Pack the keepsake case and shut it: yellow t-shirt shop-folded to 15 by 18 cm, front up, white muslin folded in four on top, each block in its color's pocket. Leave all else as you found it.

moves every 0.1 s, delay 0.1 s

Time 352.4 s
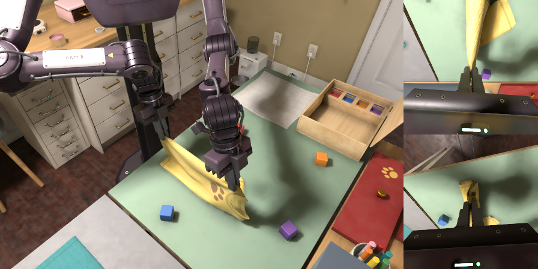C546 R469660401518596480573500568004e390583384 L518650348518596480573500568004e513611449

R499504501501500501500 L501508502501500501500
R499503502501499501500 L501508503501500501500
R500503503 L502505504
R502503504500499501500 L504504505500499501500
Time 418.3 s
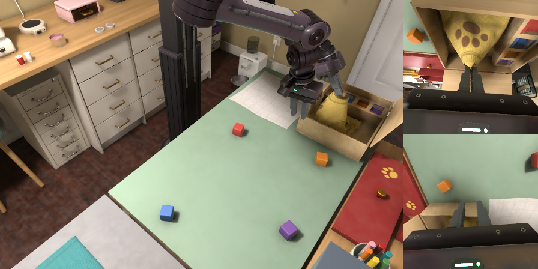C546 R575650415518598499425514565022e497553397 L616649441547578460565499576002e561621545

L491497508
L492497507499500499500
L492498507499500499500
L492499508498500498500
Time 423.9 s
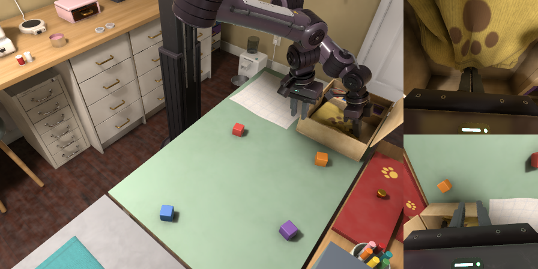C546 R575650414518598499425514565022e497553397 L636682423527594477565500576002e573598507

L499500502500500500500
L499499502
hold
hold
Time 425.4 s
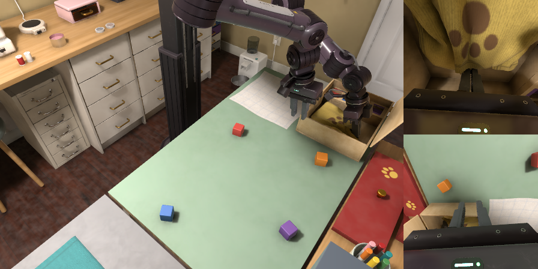C546 R575650414518598499425514565022e497553397 L636682424527594478565500576002e574598507

L499488505498500498500
L498486506498500498500
L498485506498500498500
L498484505498500498500
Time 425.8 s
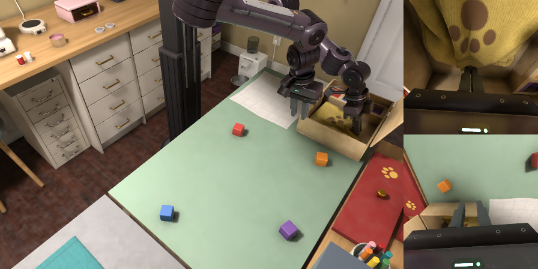C546 R575650414518598499425514565022e497553397 L635678425528593475565500576002e570604511

L497485506498500498500
L497485507498500497500
L497484509498500497500
L497483510498500497500
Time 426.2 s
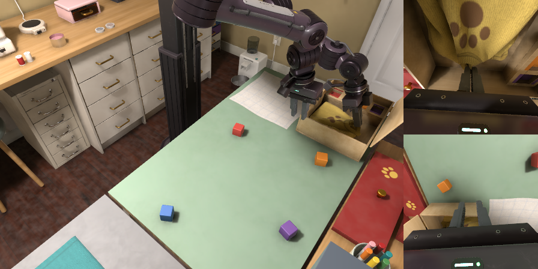C546 R575650414518598499425514565022e497553397 L634672427532591473565500576002e567609517

L496483510498500497500
L496483511498500498500
L496484510498500498500
L495486510498500497500
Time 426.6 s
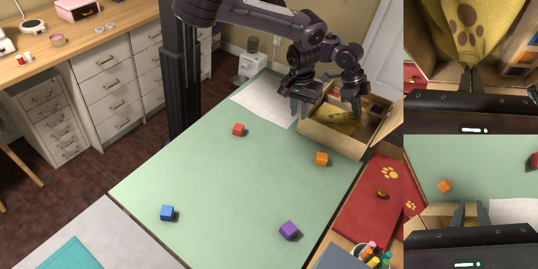C546 R575650415518598499425514565022e497553397 L633664431535589470566500576002e564613523

L495488512498499497500
L494488513498500497500
L494489514497500497500
L493489514497500498500
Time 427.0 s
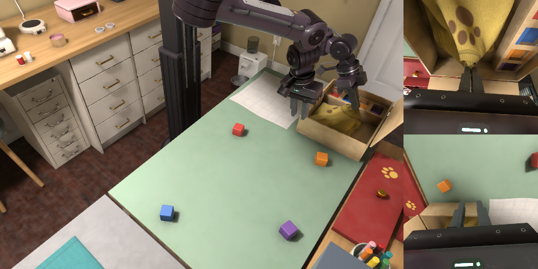C546 R575650414518598499425514565022e497553397 L631659435539586467565499576002e562617530

L493489514498500498500
L493490513498500497500
L494492513
L495493512498500498500
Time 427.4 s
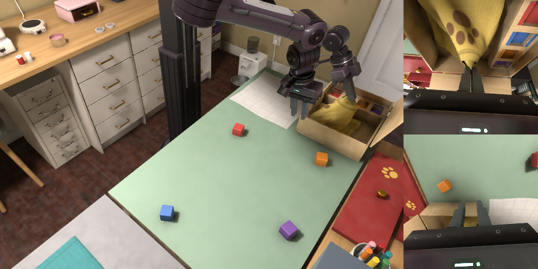C546 R575650415518598499425514565022e497553397 L628654441542583464565500576002e560620538

L497494510
L499496507
L501499504
L503501502
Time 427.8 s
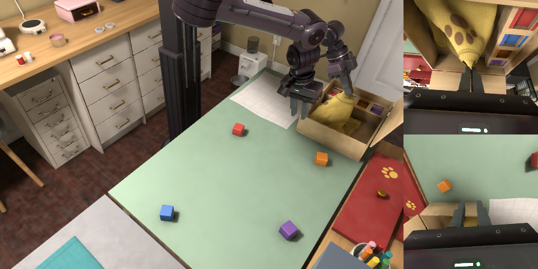C546 R575650415518598499425514565022e497553397 L627652445544582462565500576002e558621542

L504502500
L506503499501500501500
L507504498
L508505497501500502500
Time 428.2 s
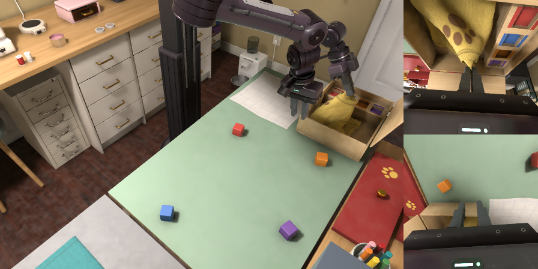C546 R575650415518598499425514565022e497553397 L629653444543582463565500576002e559621541

L508505496502500502500
L507505496502500502500
L506506497
L506506497501500502500
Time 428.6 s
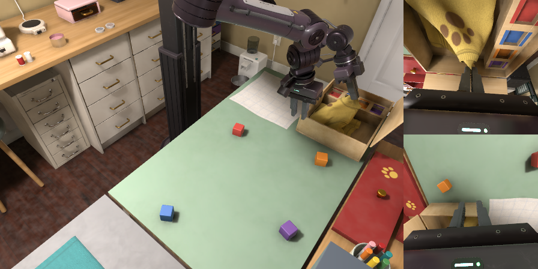C546 R575650415518598499425514565022e497553397 L632656442541584465565500576002e560619536

L505506497
L505507496501500502500
L506509496502500502500
L506508496
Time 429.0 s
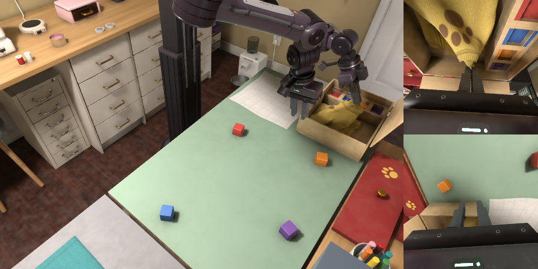C546 R575650415518598499425514565022e497553397 L635659440538586467565500576002e561618532

L505509497501500501500
L505509497501500502500
L504508497501500502500
L503506498501500502500
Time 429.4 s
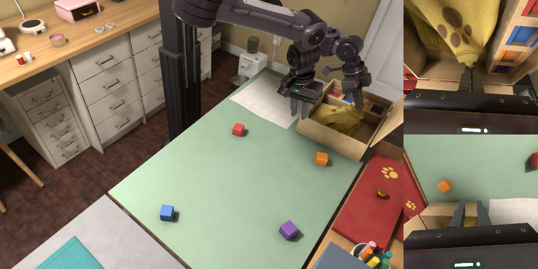C546 R575650415518598499425514565022e497553397 L637664438536588469565500576002e564616528

L502505499501500501500
L502503500
hold
hold
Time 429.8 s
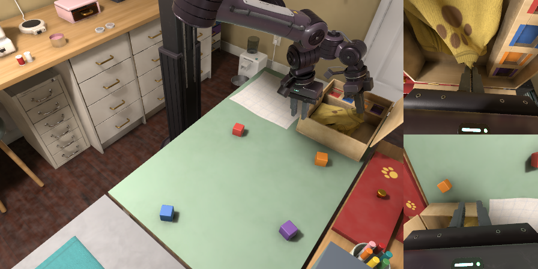C546 R575650414518598499425514565022e497553397 L639667437535589470566500576002e565614526

hold
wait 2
L500500500
L500500499
L500499500
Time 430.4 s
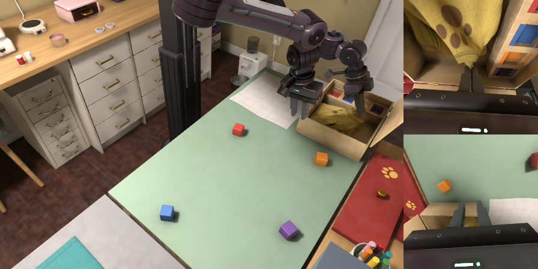C546 R575650414518598499425514565022e497553397 L639667437535589470566500576002e565614525

hold
hold
L500501500501500501500
L500503499
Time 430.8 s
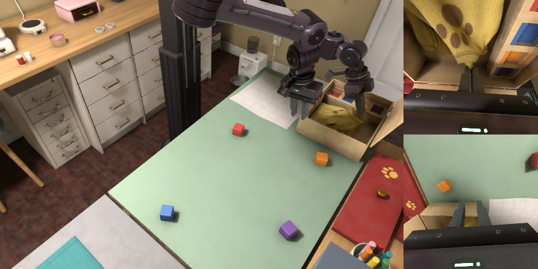C546 R575650415518598499425514565022e497553397 L639667436535589470566500576002e565614525

L500504497
L501504496501500501500
L501505496
L500506496501500501500
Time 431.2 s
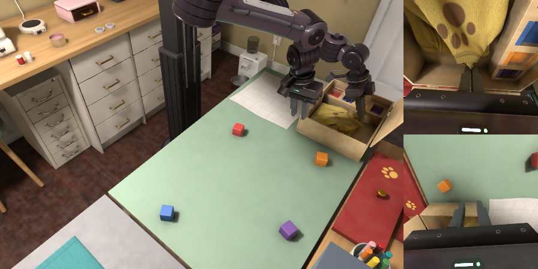C546 R575650414518598499425514565022e497553397 L639669434533590472566499576002e567612523

L500506496501500501500
L499505495501500502500
L499505495
L499505496
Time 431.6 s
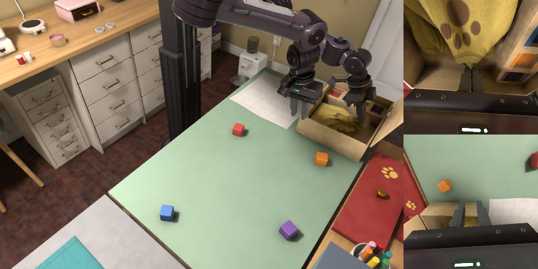C546 R575650415518598499425514565022e497553397 L639672432531591473566500576002e568610519

L499505496500500501500
L498505496501500501500
L498505496501500501500
L497505496
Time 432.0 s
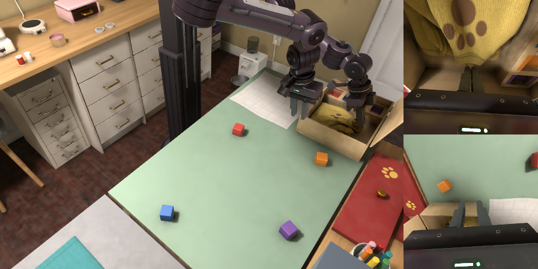C546 R575650415518598499425514565022e497553397 L639675429530592474566500576002e570607516

L497505497501500501500
L497504497
L498504497500500501500
L498504498500500501500
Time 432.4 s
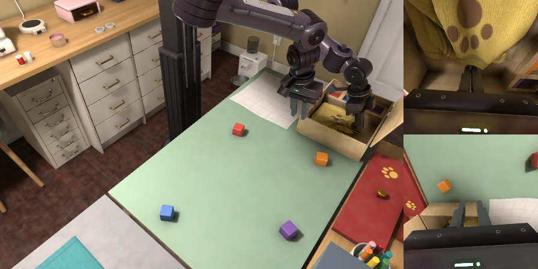C546 R575650414518598499425514565022e497553397 L638678427529593476566499575002e571604513

L497505498501500501500
L497504498
L496504498501500501500
L497503499
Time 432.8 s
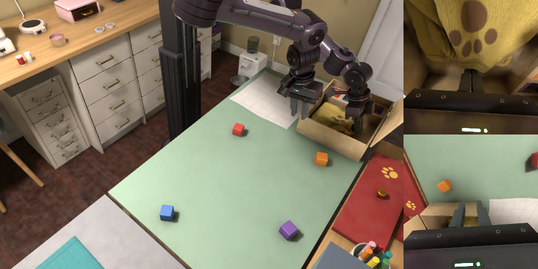C546 R575650414518598499425514565022e497553397 L637680425528593477566499576002e572601510

L497503499
L498502500
L498501501500500501500
L498500502
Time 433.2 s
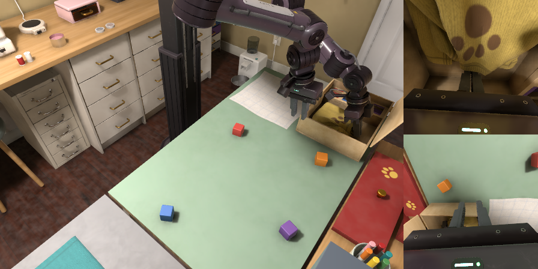C546 R575650414518598499425514565022e497553397 L637682424527594477565499576002e574598507

hold
hold
hold
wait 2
L498498504
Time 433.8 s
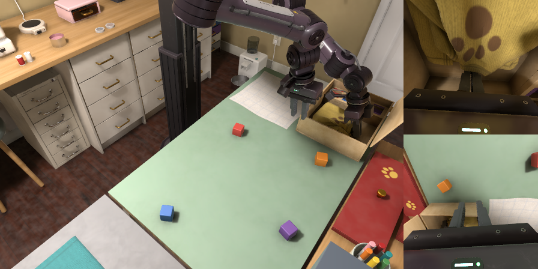C546 R575650414518598499425514565022e497553397 L636682424526594477565500576002e574597506

hold
hold
hold
hold
L499499502
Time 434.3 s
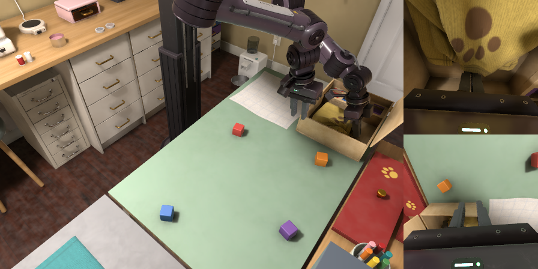C546 R575650414518598499425514565022e497553397 L636682424526594477566500576002e574598507

L498500502
L497500502
L497500503500500500512
L497500503
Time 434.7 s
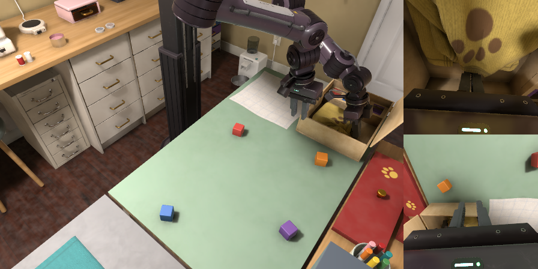C546 R575650414518598499425514565022e497553397 L636683424526594477565500576002e574598506

hold
hold
hold
hold
hold
